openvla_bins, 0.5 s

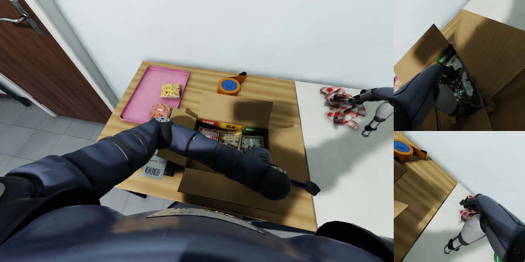R 493 -45 475, 0 50 87, 12 -86 50, 96, tips 15 -12 123, 21 106 124, 4 106 125, -13 107 122, -28 104 102. L 210 129 566, 0 50 87, -25 84 -48, 65, tips 15 -8 124, 21 -87 125, 4 -88 126, -13 -83 122, -28 -84 109. Base. Head 7 60. Camera 607, 0 -50 -87

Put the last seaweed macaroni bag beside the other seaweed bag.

128 128 128 128 128 128 255 128 128 128 128 128 128 128 128 128 128 128 128 128 128 128 128 133 136 128 128 128 163 128 128 128 128 128 128 128 128 128 128 128 128 128 128 128 128 128 128 128 128
